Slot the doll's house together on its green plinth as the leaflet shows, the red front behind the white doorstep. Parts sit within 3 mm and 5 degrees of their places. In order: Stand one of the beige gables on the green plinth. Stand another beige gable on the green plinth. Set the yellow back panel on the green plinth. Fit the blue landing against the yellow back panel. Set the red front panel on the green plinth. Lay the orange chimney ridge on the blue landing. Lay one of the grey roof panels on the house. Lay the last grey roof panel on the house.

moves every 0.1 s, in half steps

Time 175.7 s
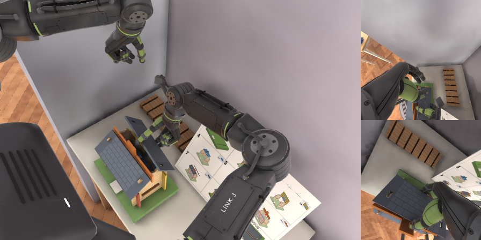C554 R490696370432562461551579535085t515497624i524597625m507598625r490543556l478542551e552624319 L479635399535593506587470460021t515471625i524435626m507435625r490460566l478461559e413592361

R500498500
hold
hold
hold
R494506498499494498500
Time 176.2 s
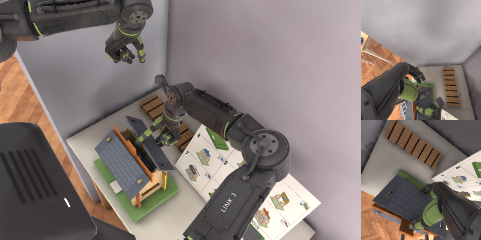C554 R490696370432562461551579535085t515497624i524597625m507598625r490543556l478542551e552624319 L479635399535593506587470460021t515471625i524435626m507435625r490460566l478461559e413592361

R492514500497490497500
R489516501495490496500
R491514501495492496500
R492512498497494497500
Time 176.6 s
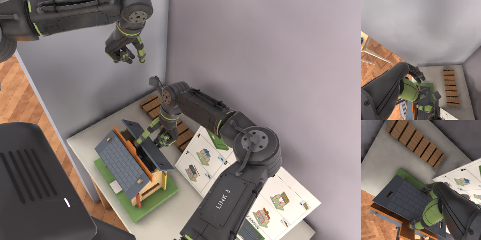C554 R489700370436562454551579536085t515497624i524597625m507598625r490543556l478542551e548626322 L479635399535593506587470460021t515471625i524435626m507435625r490460566l478461559e413592361

R495508496
R495506494
R495506494
hold
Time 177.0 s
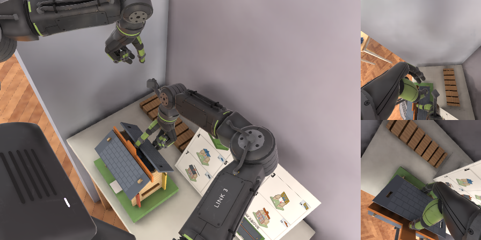C554 R488702370437562453551578536085t515497624i524597625m507598625r490543556l478542551e547627323 L479635399535593506586470460021t515471625i524435626m507435625r490460566l478461559e413592361

R497500497
hold
hold
hold
R499496498499500502500t500507501i500497500m500496500
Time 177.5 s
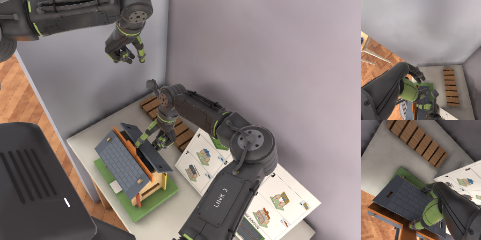C554 R487703370437562453551578536085t515497624i524597625m507598625r490543556l478542551e547628323 L479635399535593506587470460021t515471625i524435626m507435625r490460566l478461559e413592361

R499496498498498506500t500499500i500499500m500499500
R501496498496498507500t500498500i500502500m500502500
R502496499493500508500t500496500i500502501m500504500
R502496501493500508500t500494499i500504500m500507500r500499502l500499501
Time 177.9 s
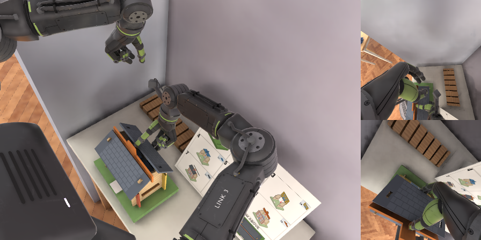C554 R487702370435557450546582534091t515494624i524600625m507600625r490543556l478542551e548630323 L479635399535593506587470460021t515471625i524435626m507435625r490460566l478461559e413592361

R502496501496500507500i500505499r500500504l501497503
Rm500503500r500499504l501498506
Ri500502500r500497504l500500504
Rr500498504l500500503
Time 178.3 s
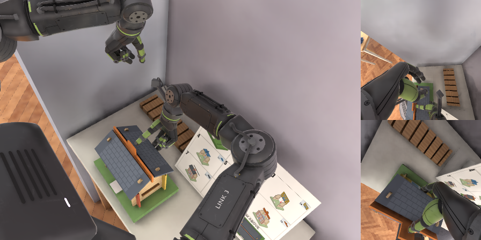C554 R488702370433554449544584532096t515489623i524605624m507605625r490541561l479540556e548631323 L479635399535593506587470460021t515471625i524435626m507435625r490460566l478461559e413592361

Rr500499505l500500502
hold
Rl500500502
hold
R499498498
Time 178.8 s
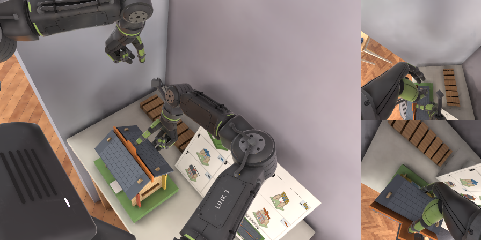C554 R488702370433554449544584532096t515489623i524603625m507605625r490540566l478540559e548631323 L479635399535593506587470460021t515471625i524435625m507435625r490460566l478461559e413592361

Rt500499500i500503499m500501500l501499501
R500502500501500498500
R504504501502502494500
R503504503502502492500
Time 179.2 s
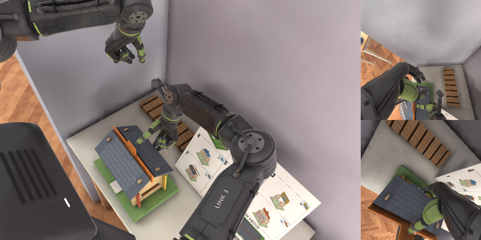C554 R488703370434557450546582532096t515488623i524606624m507606625r490540566l479539560e548631323 L479635399535593506587470460021t515471625i524435626m507435625r490460566l478461559e413592361

R503502503504500495500
R506498502504500495500
R510486503504500495500
R517468507504500495500
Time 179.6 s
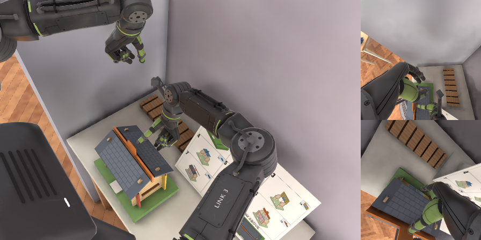C554 R490701372436560452549580534096t515488623i524606624m507606625r490540566l479539560e548629323 L479635399535593506587470460021t515471625i524435625m507435625r490460566l478461559e413592361

R525450508504500495500e503468490
R535442500503500497500e515464479
R545440489e525470472
R550438482e529472467
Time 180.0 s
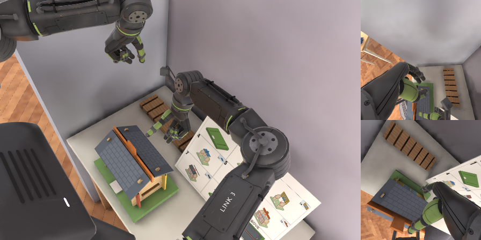C554 R499689371437562453551578536096t515488623i524606624m507606625r490540566l479539560e551622319 L479635399535593506586470460021t515471625i524435625m507435625r490460566l478461559e413592361

R551440478e526472468
R549440477
R546444481
R527464487
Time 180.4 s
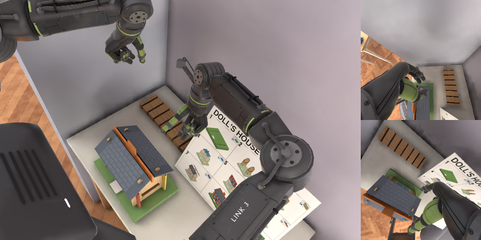C554 R510677367437562453551578536096t515488623i524606624m507606625r490540566l479539560e557616311 L479635399535593506586470460021t515471625i524435625m507435625r490460566l478461559e413592361

R507486496
hold
hold
hold
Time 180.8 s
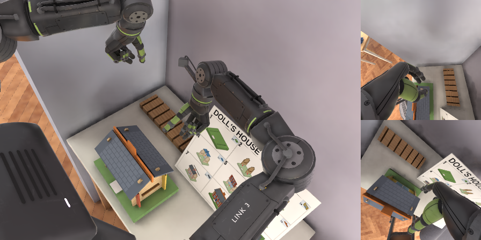C554 R510676367437562453551578536096t515488623i524606624m507606625r490540566l479539560e558616310 L479635399535593506587470460021t515471625i524435626m507435625r490460566l478461559e413592361

hold
hold
hold
hold
hold
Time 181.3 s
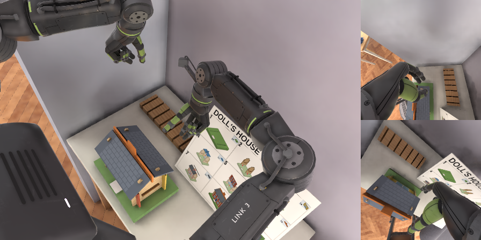C554 R510676367437562453551578536096t515488623i524606624m507606625r490540566l479539560e558616310 L479635399535593506587470460021t515471625i524435626m507435625r490460566l478461559e413592361

hold
hold
hold
hold
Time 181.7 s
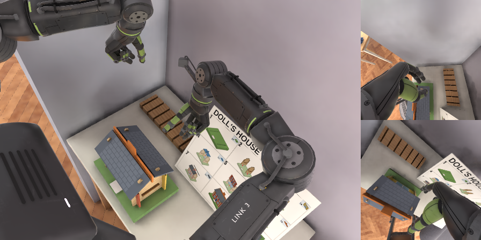C554 R510676367437562453551578536096t515488623i524606624m507606625r490540566l479539560e558616310 L479635399535593506587470460021t515471625i524435626m507435625r490460566l478461559e413592361

hold
hold
hold
R499498498
done
